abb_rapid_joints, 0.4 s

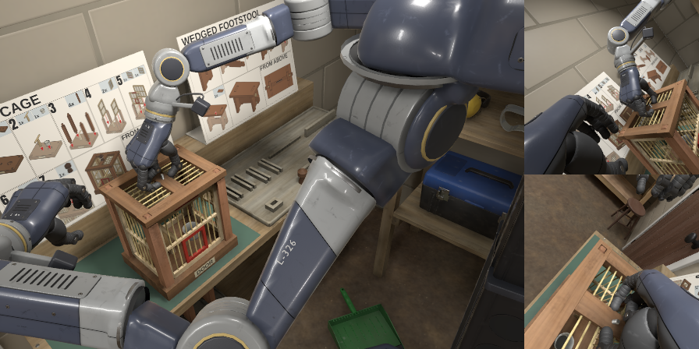R joints -10 81 -94 42 102 -56 -34, 549 150 221, -1 -15 -99, 17 97 -15, 13, tips 18 25 109, 19 63 109, 6 44 66, -10 40 58, -21 38 54. L joints 67 56 -53 58 114 -90 -82, 518 356 307, 25 -51 -82, -36 73 -57, 34, tips 15 -22 124, 21 -71 126, 4 -71 126, -13 -72 122, -28 -74 109. Torso joints 755. Base. Camera -2 604 751, 44 -66 -61, -85 -52 -5
T_ROB_R: MoveAbsJ [-9.6,81.4,-94.1,41.8,102.3,-55.9,-34.4], vmax, fine, tool0;
T_ROB_R: g_MoveTo 13.2;
T_ROB_R: Set_thumb [18.4,25.3,108.5];
T_ROB_R: Set_index [18.8,63.0,109.2];
T_ROB_R: Set_middle [6.3,43.9,66.1];
T_ROB_R: Set_ring [-9.7,40.0,58.4];
T_ROB_R: Set_little [-21.0,37.9,54.0];
T_ROB_L: MoveAbsJ [67.3,56.4,-52.9,58.1,113.9,-90.3,-82.2], vmax, fine, tool0;
T_ROB_L: g_MoveTo 34.5;
T_ROB_L: Set_thumb [14.6,-21.9,124.2];
T_ROB_L: Set_index [21.2,-71.3,125.5];
T_ROB_L: Set_middle [4.3,-71.4,125.6];
T_ROB_L: Set_ring [-13.0,-71.8,121.7];
T_ROB_L: Set_little [-27.8,-73.9,109.0];
Set_torso [755.1];
Set_base [0.0,0.0,0.0];

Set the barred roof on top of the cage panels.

T_ROB_R: MoveAbsJ [-9.8,80.7,-94.1,41.3,102.0,-55.5,-34.8], vmax, fine, tool0;
T_ROB_R: g_MoveTo 11.9;
T_ROB_R: Set_index [18.9,63.1,109.2];
T_ROB_R: Set_middle [6.3,43.9,66.2];
T_ROB_R: Set_ring [-9.8,40.2,58.2];
T_ROB_R: Set_little [-20.4,37.8,54.1];
T_ROB_L: g_MoveTo 34.9;
T_ROB_L: Set_thumb [14.8,-21.5,124.2];
T_ROB_L: Set_index [21.2,-71.2,125.5];
T_ROB_L: Set_middle [4.4,-71.5,125.6];
T_ROB_L: Set_little [-27.7,-73.9,109.0];
